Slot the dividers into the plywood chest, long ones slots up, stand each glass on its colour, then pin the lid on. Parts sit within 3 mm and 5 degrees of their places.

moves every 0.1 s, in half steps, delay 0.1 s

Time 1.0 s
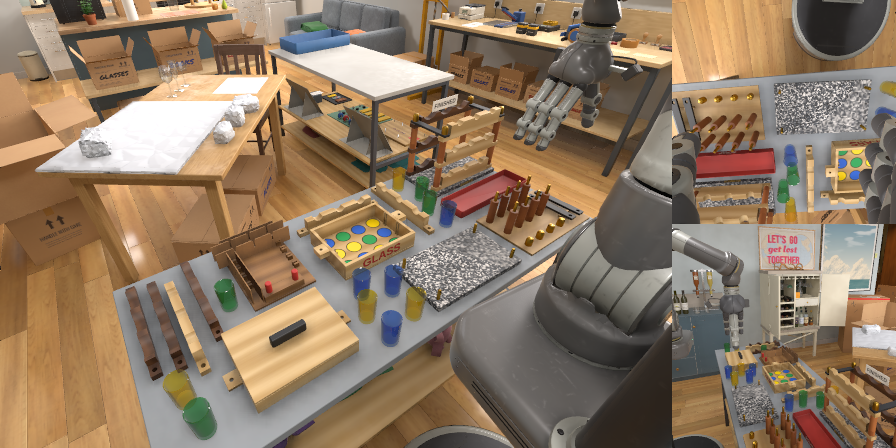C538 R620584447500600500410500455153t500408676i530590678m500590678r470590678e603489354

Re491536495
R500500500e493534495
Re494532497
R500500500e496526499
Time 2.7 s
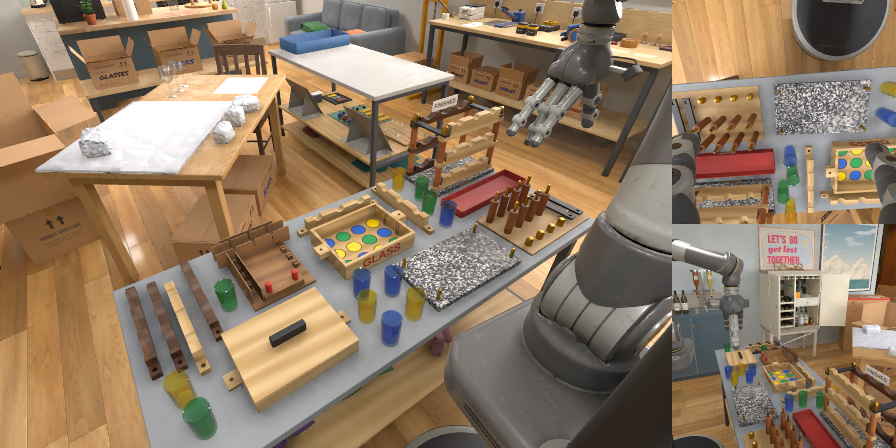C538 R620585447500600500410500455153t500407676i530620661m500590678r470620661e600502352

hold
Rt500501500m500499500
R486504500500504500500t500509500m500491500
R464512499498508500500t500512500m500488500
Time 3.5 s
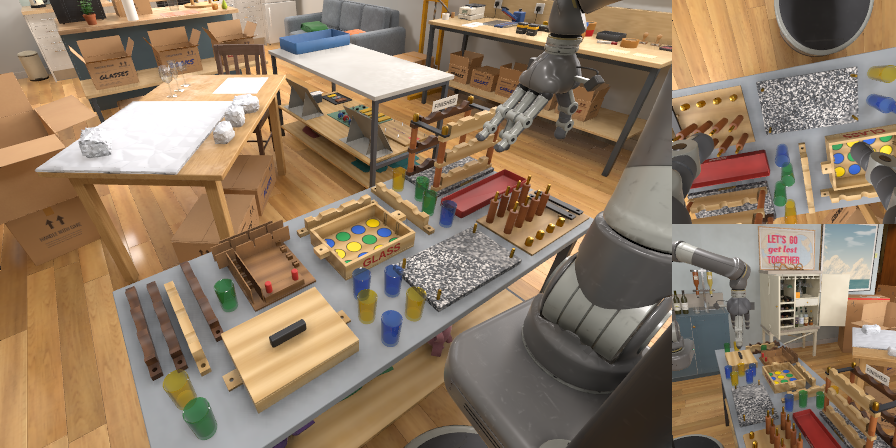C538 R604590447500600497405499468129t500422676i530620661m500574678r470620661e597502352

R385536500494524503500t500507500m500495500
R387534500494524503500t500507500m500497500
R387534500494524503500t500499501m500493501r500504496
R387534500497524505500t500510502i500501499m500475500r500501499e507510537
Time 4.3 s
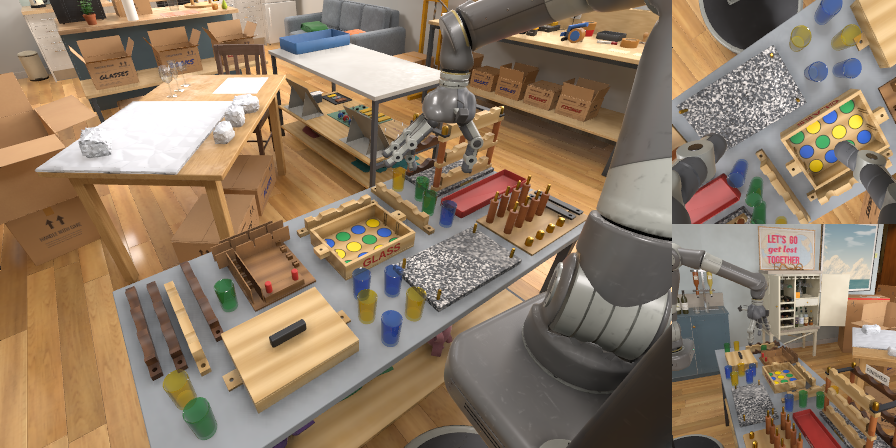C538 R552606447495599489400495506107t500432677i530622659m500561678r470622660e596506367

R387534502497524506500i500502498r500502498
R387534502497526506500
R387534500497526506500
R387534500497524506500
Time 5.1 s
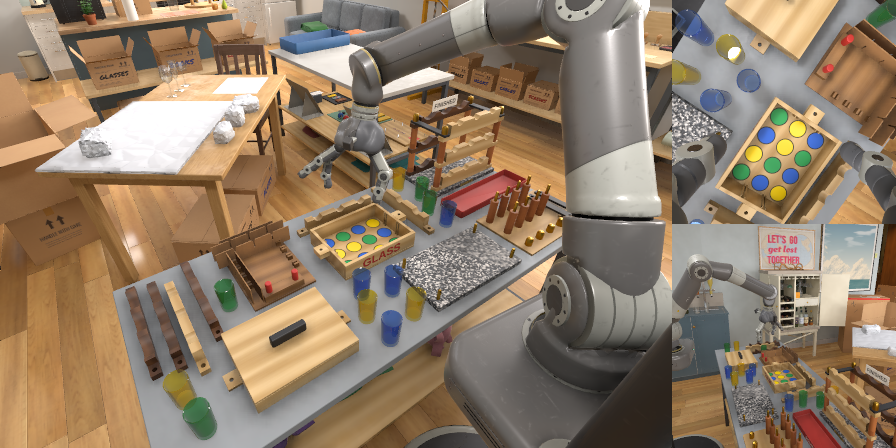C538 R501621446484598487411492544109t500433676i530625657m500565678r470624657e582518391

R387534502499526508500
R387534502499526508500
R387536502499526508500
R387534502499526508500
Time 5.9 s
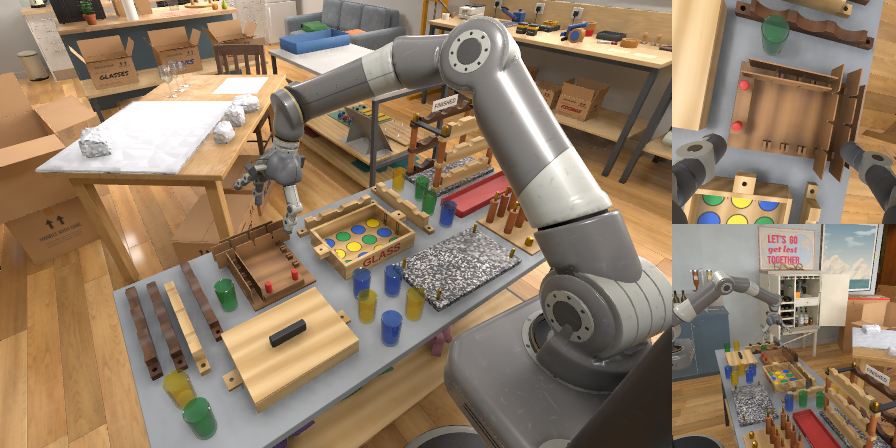C538 R450637445472596492436487575109t500433676i530625657m500565678r470624657e552537403

R409526502501522506500e442546502
R434518503503516506500e460534500
R464510505503508506500
R489502506
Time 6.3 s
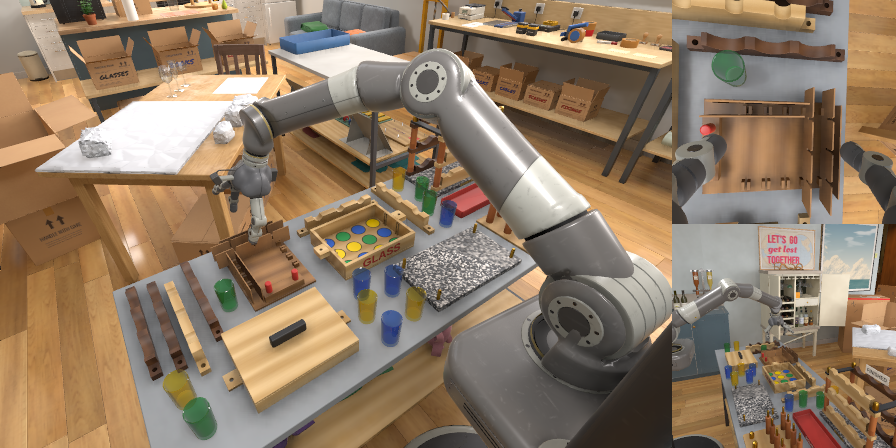C538 R432643444468595496447486584109t500433676i530625657m500565678r470624657e538547403

hold
R503498504
hold
hold
hold
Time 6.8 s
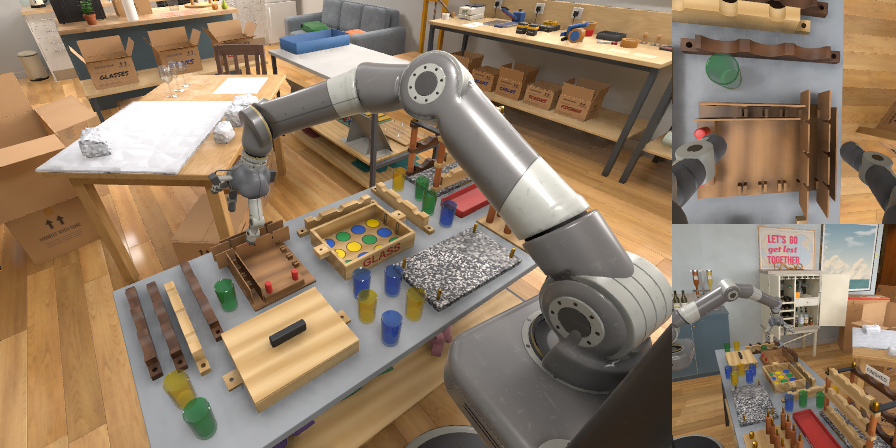C538 R431643445467594496448485584109t500433676i530625657m500565678r470624657e538548403

R500498502
hold
R502500502
hold
hold
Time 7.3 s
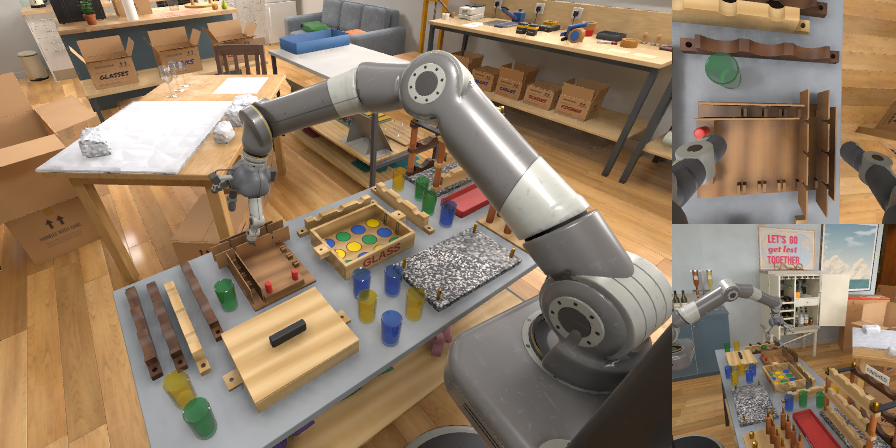C538 R432643445467594497447485584109t500433676i530625657m500565678r470624657e538548403

B500500501
B500500510
B500500524
R497500496 B500500540
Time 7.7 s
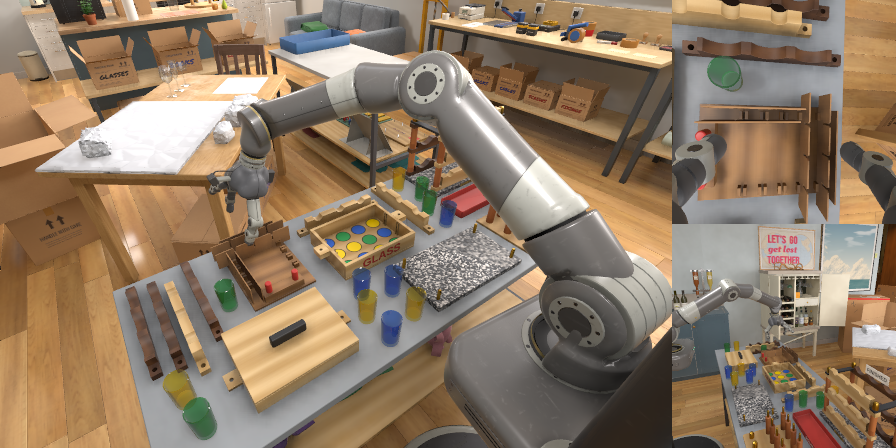C538 R429643442467594496446485583109t500433676i530625657m500565678r470624657e537548403

R495500495 B500500552
B500500561
R500500498 B500500567
B500500568
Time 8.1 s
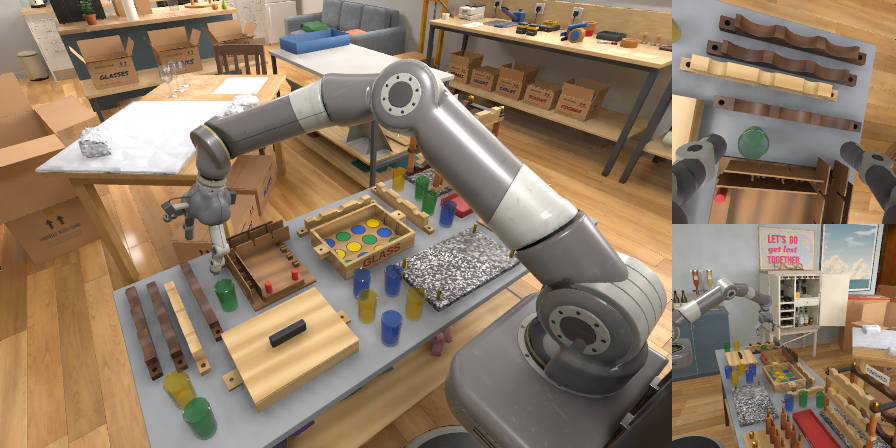C538 R411643413468594490433485572109t500433676i530625657m500565678r470624657e525548394

B500500565
B500500558
B500500548
B500500534
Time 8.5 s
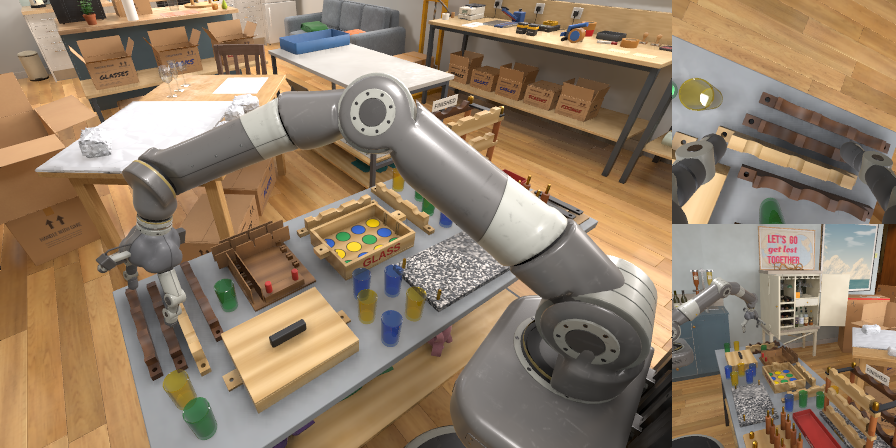C538 R397643376471594485420485558109t500433676i530625657m500565678r470624657e512548378

R501498504 B500500519
R501498506 B504500506
R503500506 B515500500
B529500499
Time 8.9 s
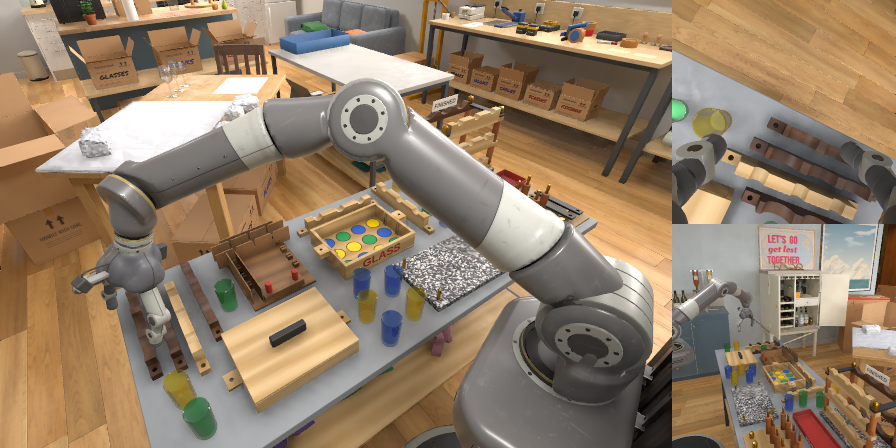C538 R394642367471594483417484554109t500433676i530625657m500565678r470624657e508548373

B538500500
B535500500
B522500500
B507500496
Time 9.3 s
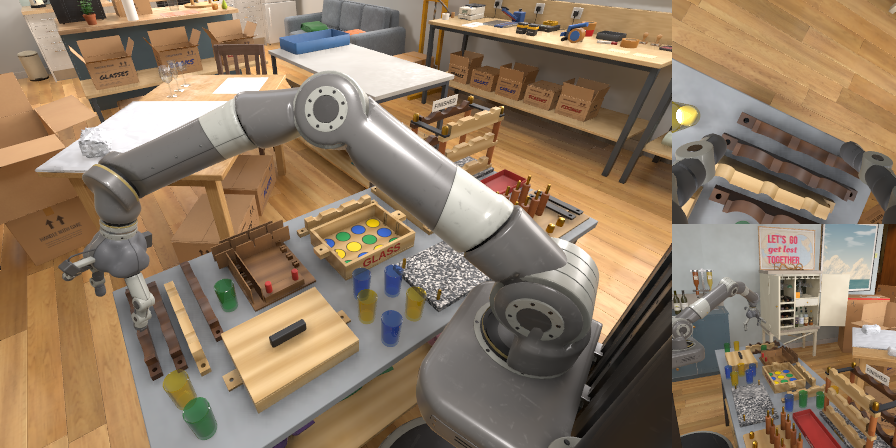C538 R381643377472594483417485554109t500433676i530625657m500565678r470624657e497548382

B500500484
B499500467
R499502508500502500500 B500500451
R501500508 B500500442
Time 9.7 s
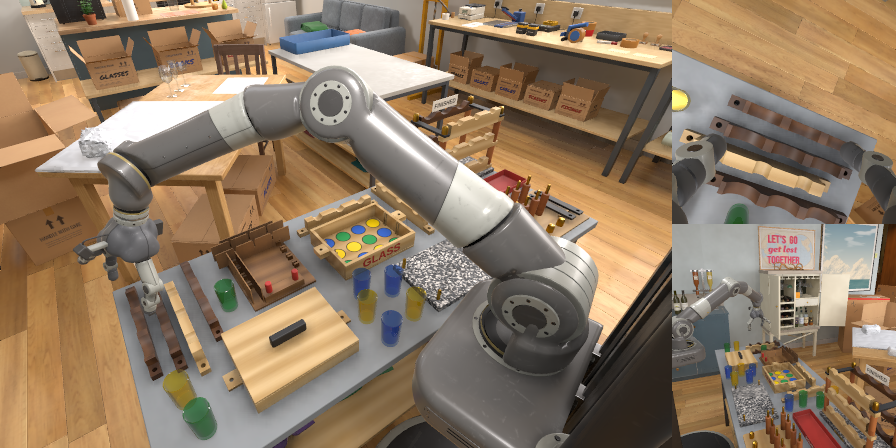C538 R385643390470594485421484560109t500433676i530625657m500565678r470624657e498548387

B500500439
R502498500 B500500443
B500500453
B500500469
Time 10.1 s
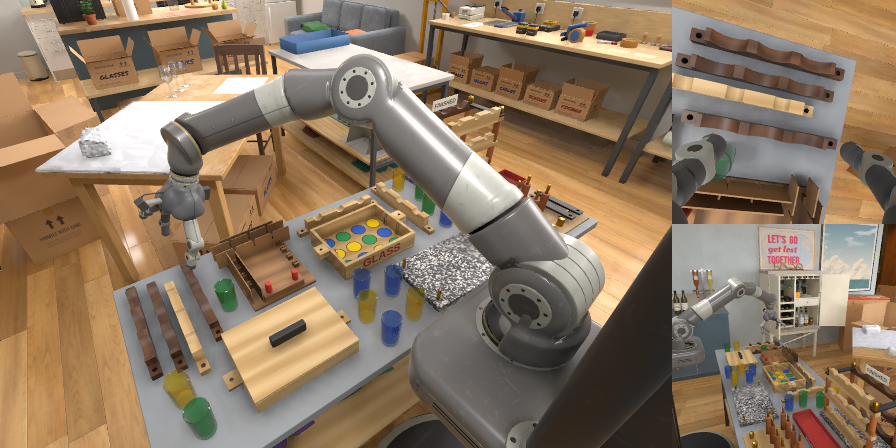C538 R399643425468594491434485573109t500433676i530625657m500565678r470624657e510547401

R497500496 B500500486
R495500493
R497500494
hold
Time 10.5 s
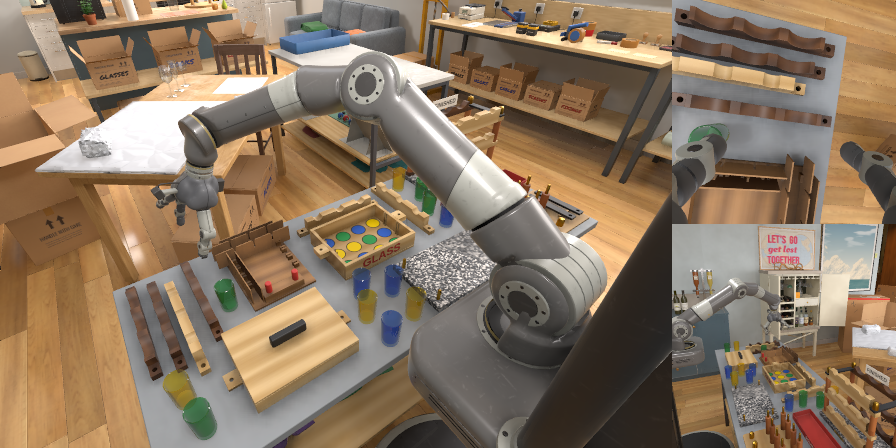C538 R402643432468594492437485576109t500433676i530625657m500565678r470624657e514548405

hold
R504512512503502495500t500508500m500492500
R507526523507506489500t500513500m500487500
R509536533508508485500m500487500
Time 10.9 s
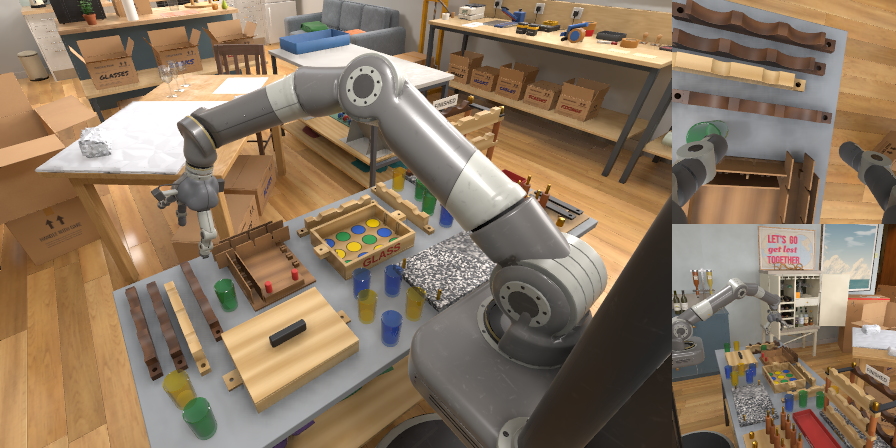C538 R403644433470595494437485576103t500436676i530625657m500562678r470624657e513548405

R512542541510508482500m500487500
R512544543510510482500t500504500m500488500
R512544543510510482500t500504500m500488500
R514544540510508482500t500506500m500488500
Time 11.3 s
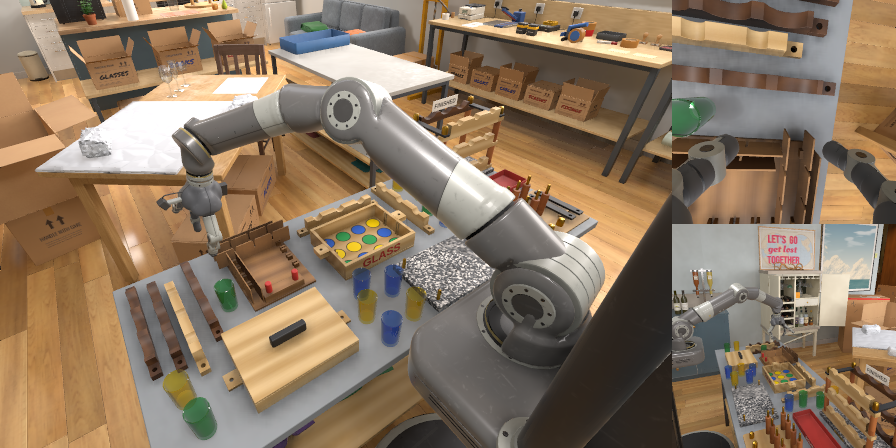C538 R406654443483598502441488580078t500445676i530625657m500546678r470624657e505556403

R511546537510508482500t500511500m500488500
R508548525507506489500t500512500m500488500
R504546514505504493500t500512500m500488500
R503526508t500512500m500488500
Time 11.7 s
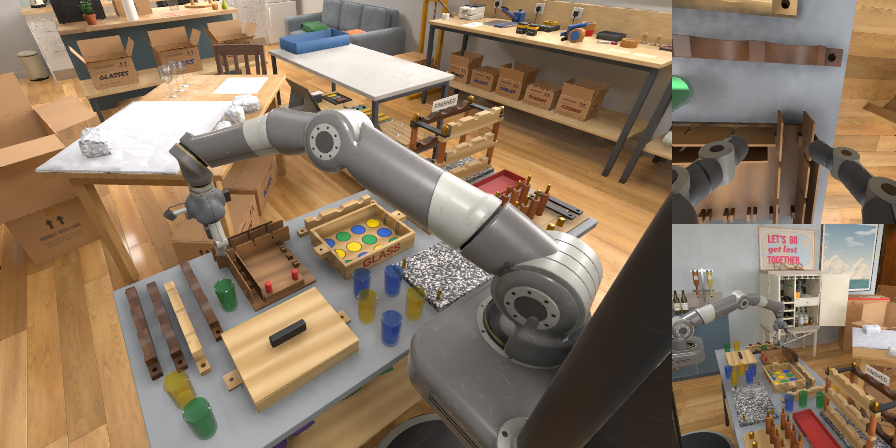C538 R408664449493599508444490582054t500455676i530625657m500532678r470624657e498567401

Rt500512500m500488500
Rt500512500m500490500
Rt500512500m500495500
Rt500512500m500496500
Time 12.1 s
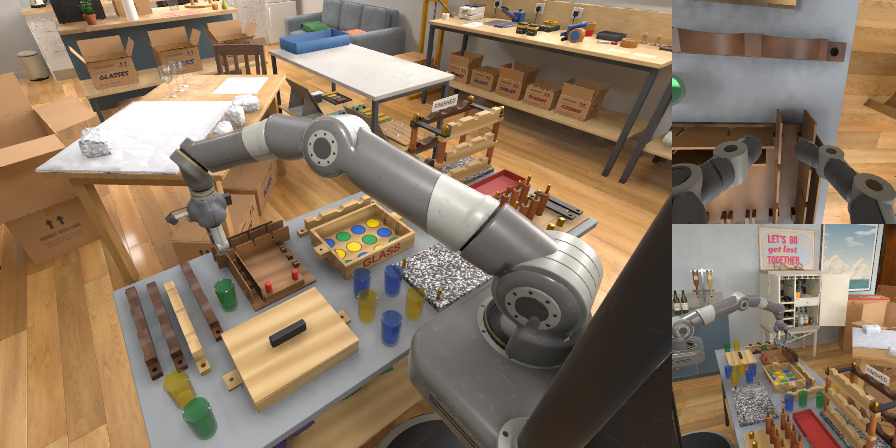C538 R408666450494599509444489582028t500468676i530625657m500519678r470624657e497570401

Rm500499500
Rt500506498i500497502m500487496r500498502
Rt500503500i500500499m500499500r500500499
Rt500505499i500499500m500493498r500499501
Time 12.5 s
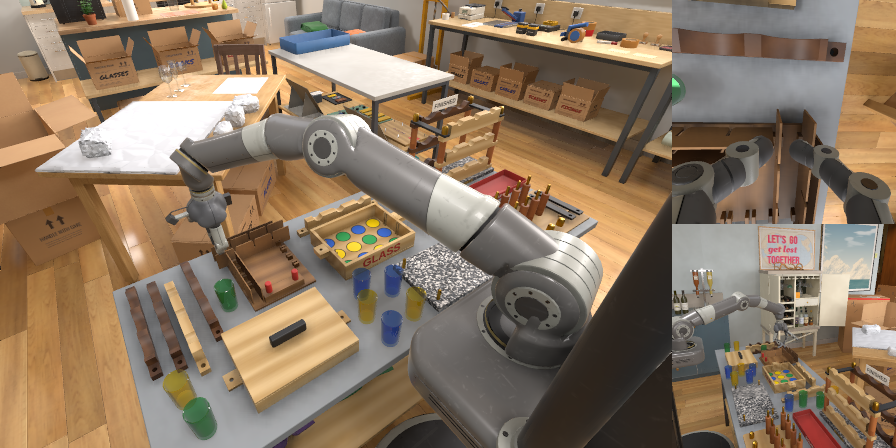C538 R408666450494599509444489582011t500478675i530623658m500512677r470624658e497570401

Rt500513496i500496503m500486493r500495504
Rt500500501i500502499m500502500r500501499
Rt500499501i500501500m500508503
Ri500503498
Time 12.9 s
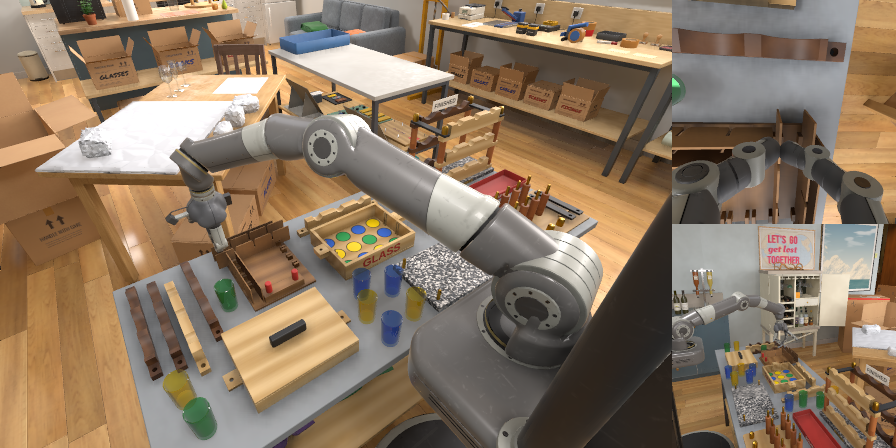C538 R408666450494599509444489582001t500484674i530623658m500508674r470622659e497569401

hold
R500510500
R500530500
R500542500
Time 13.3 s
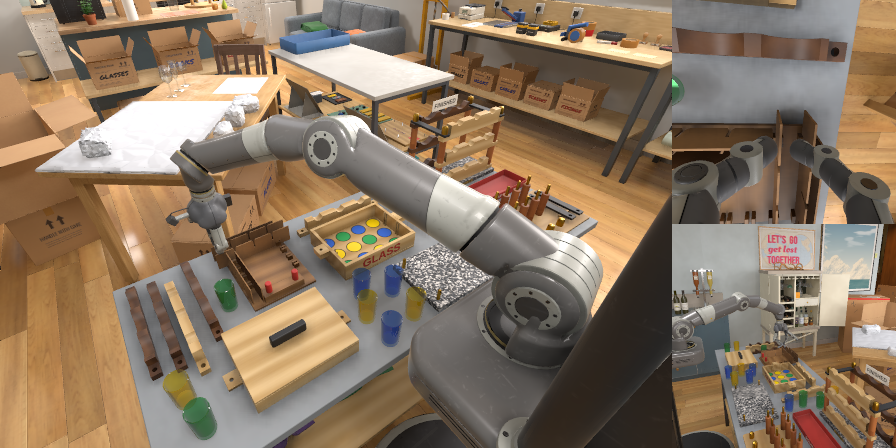C538 R408668450494599509444489582011t500482675i530625657m500516678r470624657e497570401

R500540500
R500530500t500504500m500495500
R500514498
R500504498m500495500
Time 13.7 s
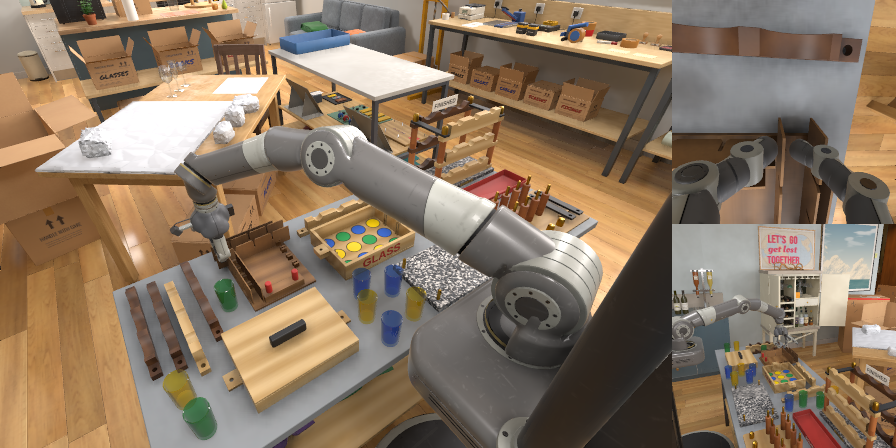C538 R408676450494599509444489582008t500483675i530625657m500514678r470624657e496575402

R500500500t500504500m500495500
Rt500504500m500495500
hold
Rt500502499i500499501m500494497r500500501
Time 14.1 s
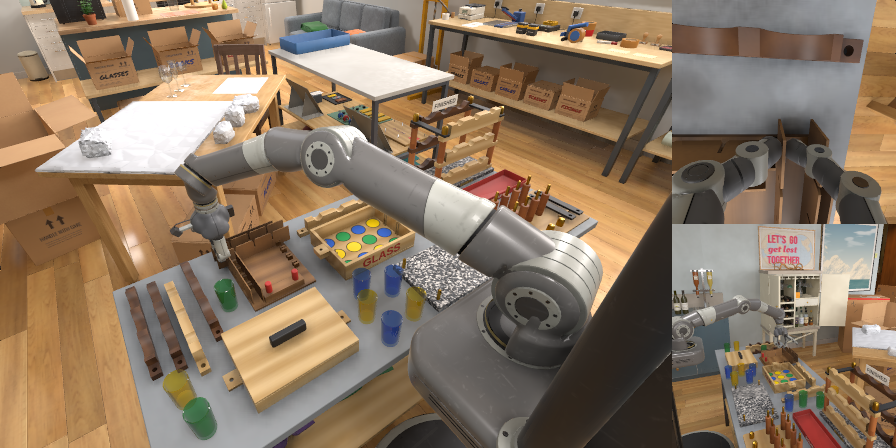C538 R408676450494599509444489582000t500486676i530625657m500510679r470624657e496575402

Rt500508496i500494505m500485492r500496504
Rt500514493i500493506m500476487r500493506
Rt500516492i500493506m500476487r500493506
Ri500492506m500476487r500492506
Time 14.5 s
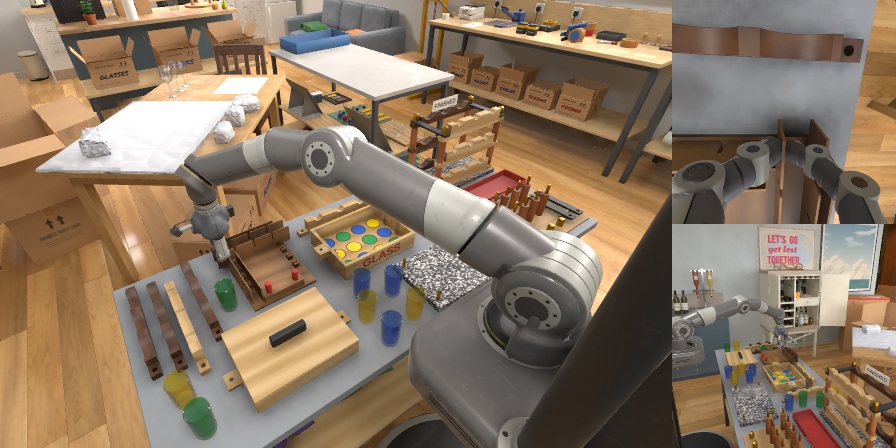C538 R408676450494599509444489582000t500487675i530619661m500508677r470620661e496575402

R500488500t500515493i500492506r500492506
R500468500i500492506r500492506
R502440500i500492505r500492505
R502414500i500492505r500492505
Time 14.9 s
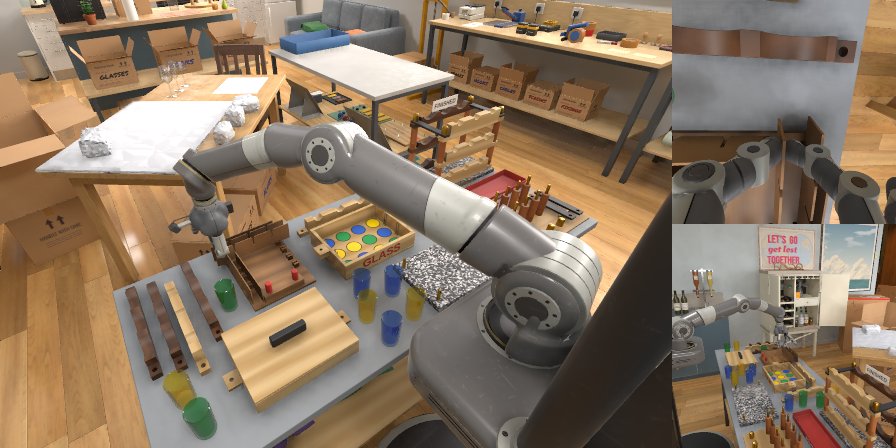C538 R408672450494599509444489582000t500488675i530611668m500508677r470611668e496573402

R517412504r500492505
R546432510i500494503r500492505
R577458518500500498500e559424520
R602482522i500495502
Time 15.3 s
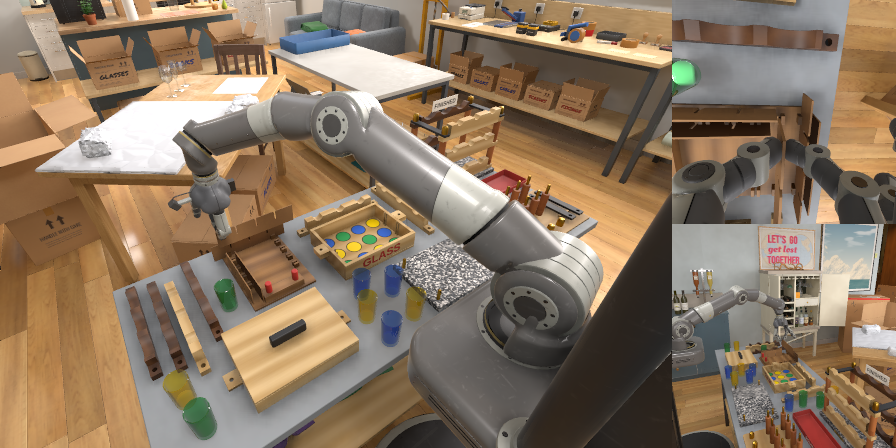C538 R415655452494599509444489582000t500488675i530602673m500508677r470602674e502559401

R616496524499502496500i500495502r500499500
R625500525
R625500525i500496502r500499500
R627500527500500498500r500497501
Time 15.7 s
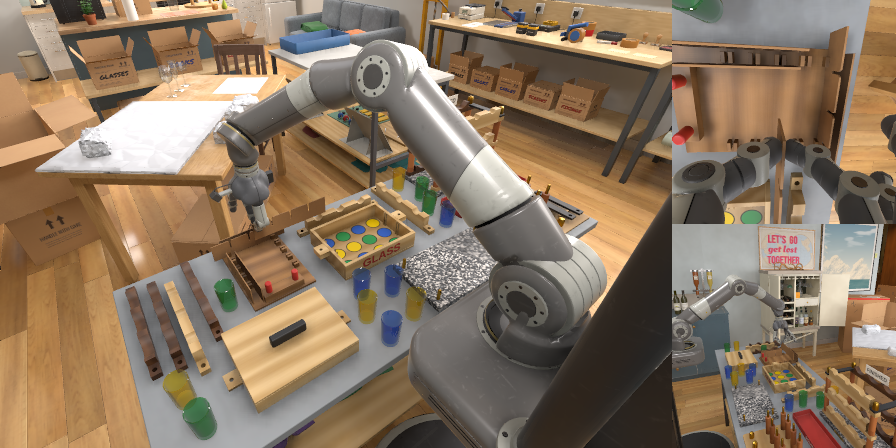C538 R441654457495599510445489583000t500488675i530597675m500508677r470599675e518543405

R627500525501500496500
R625500525r500497501
R621502526e567464503
R616506524499502496500e563472505
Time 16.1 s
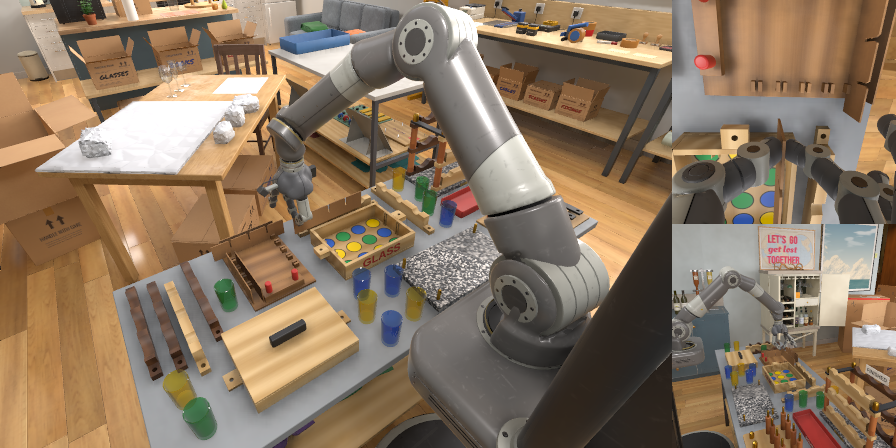C538 R469654463496599511445489582000t500488675i530595676m500508677r470596676e535531405

R594516519e545486506
R554532511500500498500
R523534503
R506518501
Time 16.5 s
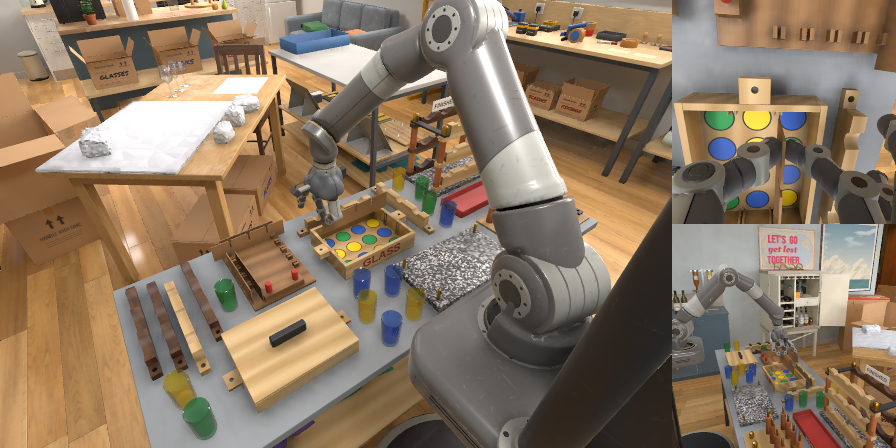C538 R486659466498599511445490583000t500488675i530595676m500508677r470595676e545527407

R502504500
R502498500
hold
R500504502
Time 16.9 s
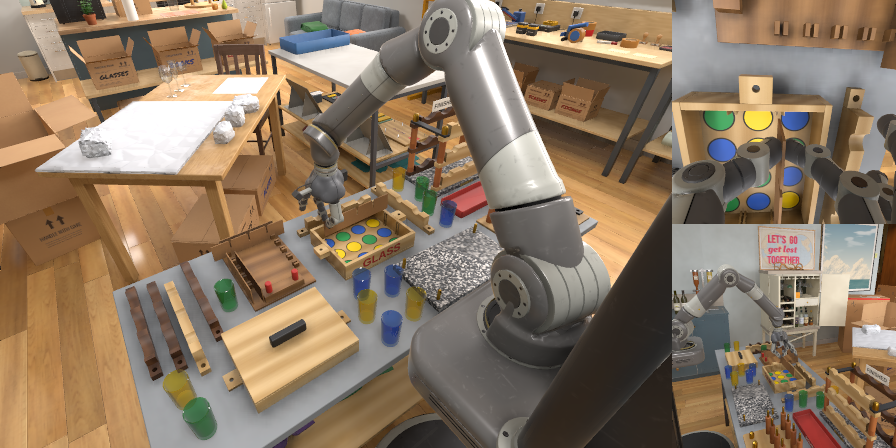C538 R487660466498599511445490583000t500488675i530595676m500508677r470595676e545528408

R498514500504500499500
R496520501
R498518498
R500514500
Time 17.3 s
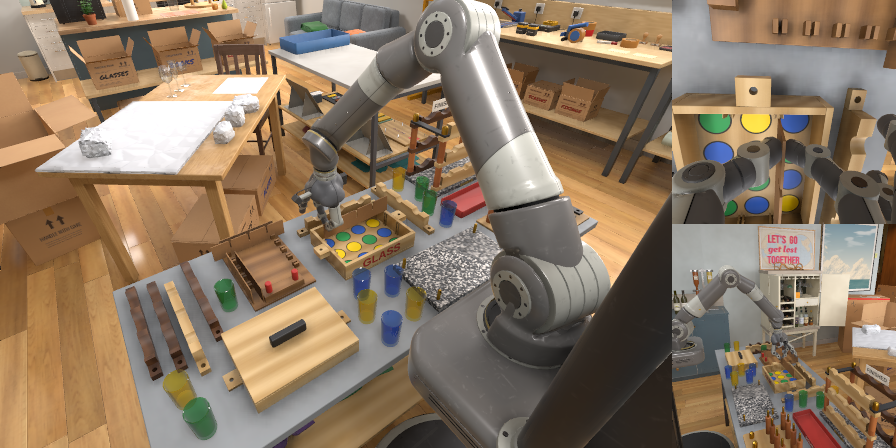C538 R486663466498599512445489583000t500488675i530595676m500508677r470595676e543529408

R498510498
R495510497
R498512498
R500514500
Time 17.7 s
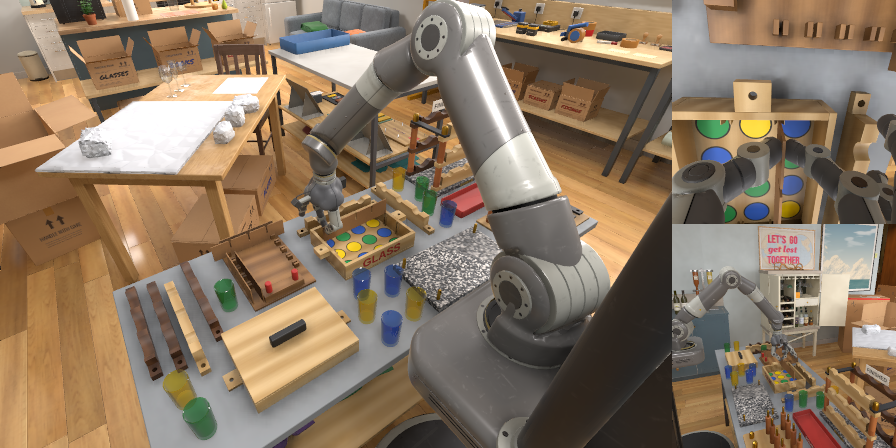C538 R486666466498599512445489583000t500488675i530595676m500508677r470595676e542530409

R503514504499500504500
R505512503497500506500
hold
hold
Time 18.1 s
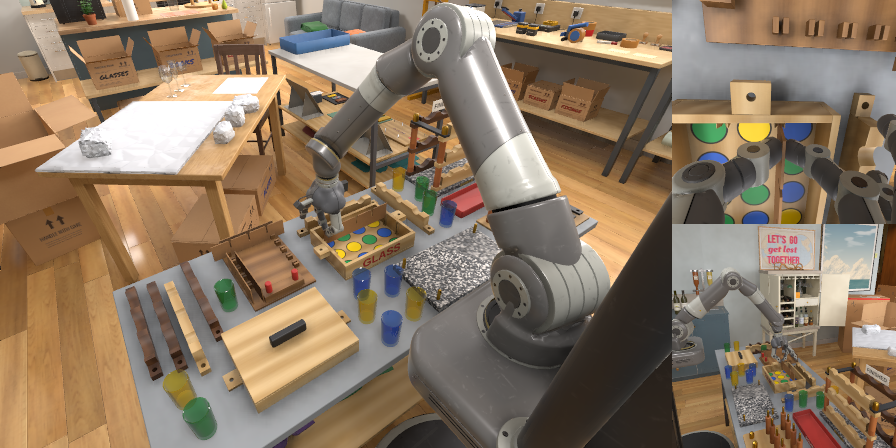C538 R487669467496599511445488583000t500488675i530595676m500508677r470595676e543532411

hold
hold
hold
hold
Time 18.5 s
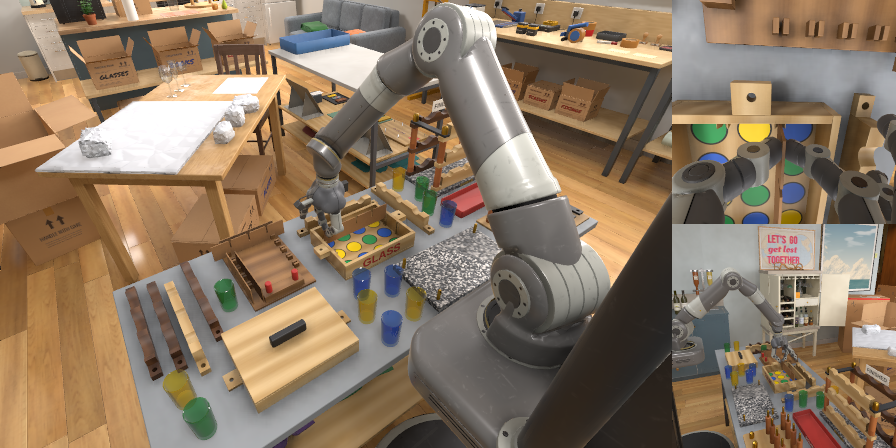C538 R486669466495599511445488583000t500488675i530595676m500508677r470595676e543532411

R500500498
R502502498
hold
R500500500
hold
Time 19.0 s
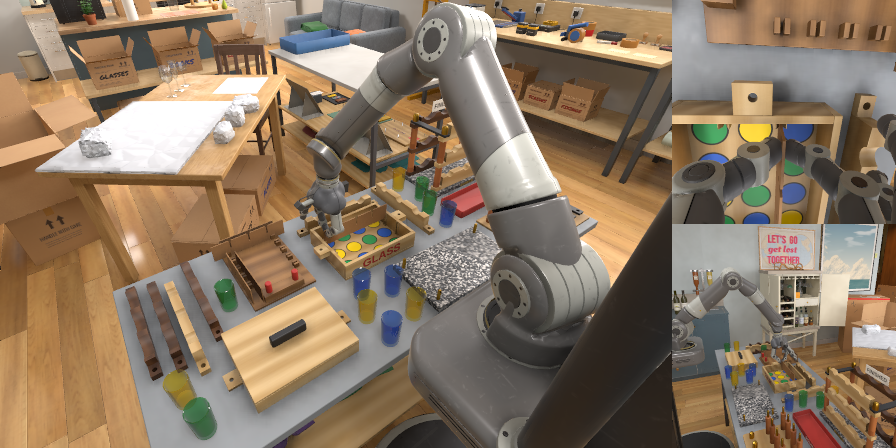C538 R487669466495599511445488583000t500488675i530595676m500508677r470595676e543532411

hold
R500506500498498500500
R500512500
R500518502498500502500
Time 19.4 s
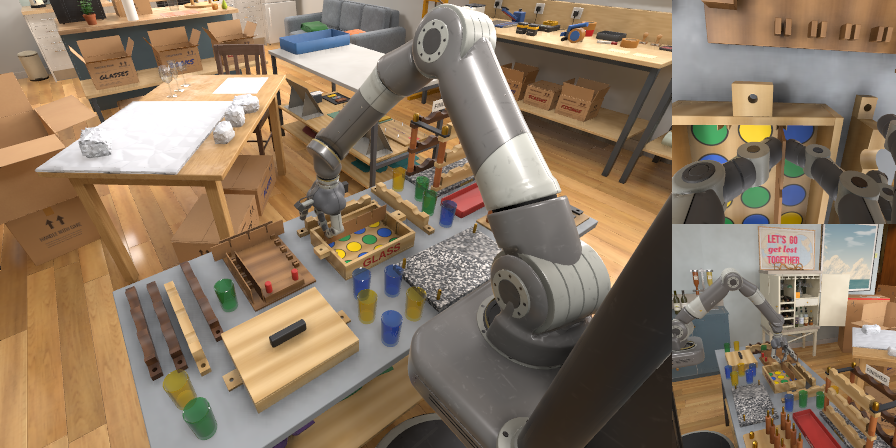C538 R486670466495599510445489582000t500488675i530595676m500508677r470595676e543533412

R500522500
R500522500
R500520500
R500516500
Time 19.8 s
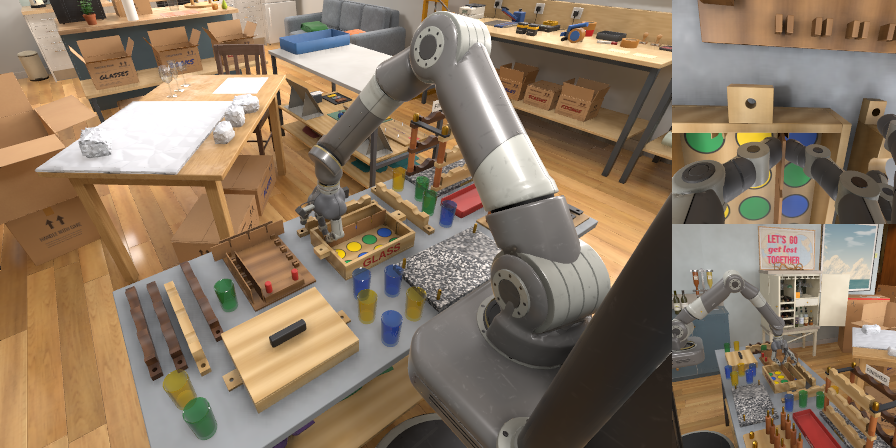C538 R486675466494599510445489583000t500488675i530595676m500508677r470595676e543535414

R500510500
R500506500
Rt500512495m500481491
Rt500505498m500493497
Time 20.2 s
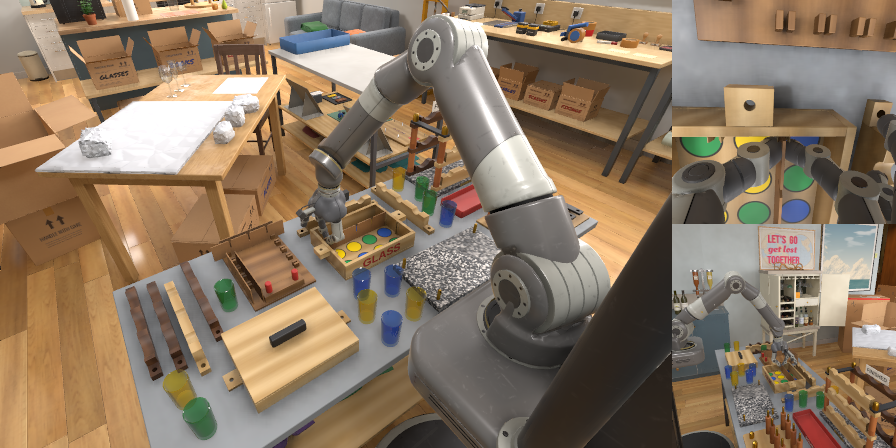C538 R487676466494599510445489583000t500488675i530595676m500508677r470595676e542536415

R500500500t500499500m500501500
Rt500498500m500502500
Rt500497500m500503500
Rt500496500m500503500
Rt500496500
R500498500
Rt500499500i500514493m500503500r500513493
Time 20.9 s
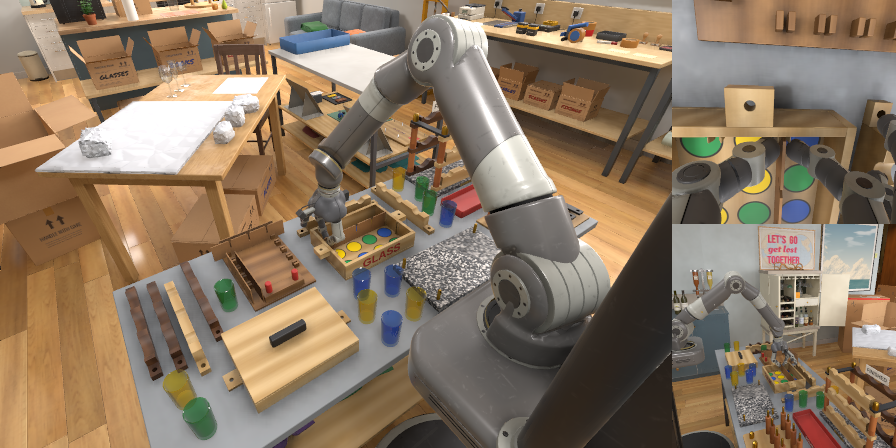C538 R487676466494599510445489583006t500483675i530595676m500512678r470595676e542536415

Ri500519489m500503500r500520489
Rt500500501i500519489m500503500r500520488
R500490500i500515489m500502500r500517488
R500468500i500512490r500511491
